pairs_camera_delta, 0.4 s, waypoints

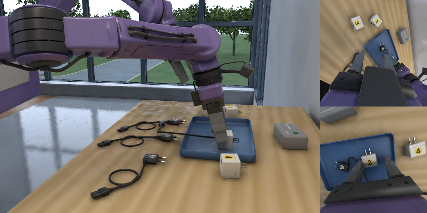R 146 60 716, 26 94 21, -19 27 -94, 62. L 89 -93 895, 46 89 4, 49 -21 -85, 52. Camera 302, -2 -96 -27

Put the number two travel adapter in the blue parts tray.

R: position x=-29 y=-65 z=-22 | L: position x=+0 y=+0 z=+0
